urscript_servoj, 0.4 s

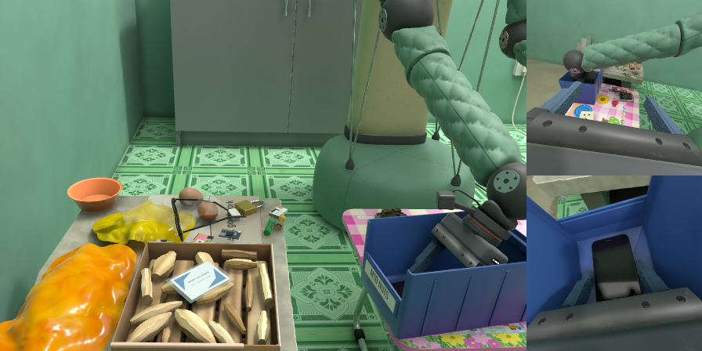R joints 27 -7 0 44 137 73 99, 825 -237 20, 9 -56 -82, -99 -15 0, 73. L joints -4 4 -1 93 84 -78 84, 616 75 228, 19 -96 -18, -98 -17 -13, 110. Torso joints 602. Camera 1405 -564 503, -90 8 -43, 6 100 4
servoj([0.4656, -0.1298, -0.0067, 0.7761, 2.3878, 1.2700, 1.7243]) # right
rq_move(86) # right
servoj([-0.0627, 0.0749, -0.0165, 1.6272, 1.4593, -1.3550, 1.4666]) # left
rq_move(0) # left
set_torso([0.602])

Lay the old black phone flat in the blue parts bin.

servoj([0.4811, -0.1285, -0.0011, 0.7296, 2.3895, 1.2479, 1.7399]) # right
rq_move(114) # right
